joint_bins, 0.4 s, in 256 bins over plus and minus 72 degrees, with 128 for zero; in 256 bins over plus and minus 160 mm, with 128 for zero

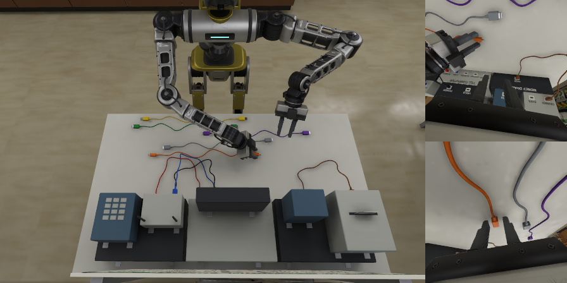R joints 69 0 -89 62 88 -50 -32, 478 159 817, 3 57 -82, -100 5 0, 30. L joints 86 73 -85 127 65 -65 46, 462 256 980, 57 -13 -81, 22 98 0, 33. Torso joints 392. Base. Camera 933 -19 1864, -44 -1 -90, 0 100 -1

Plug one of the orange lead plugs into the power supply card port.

128 128 128 129 128 128 128 2 128 128 128 128 128 128 128 76 128 128 128 128
